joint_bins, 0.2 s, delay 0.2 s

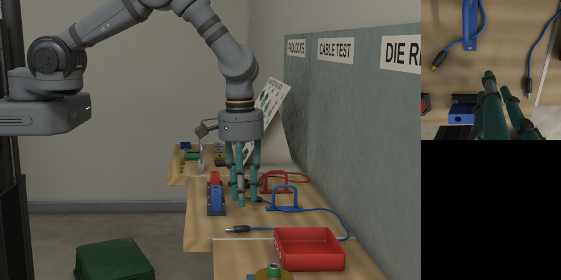R joints 50 -40 52 91 -10 41 -69, 584 -192 909, 5 0 -100, 74 -67 3, 34. Torso joints 838. Camera 514 -1176 1252, 0 98 -21, 100 0 0

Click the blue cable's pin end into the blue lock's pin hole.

125 145 135 109 121 146 146 67 128
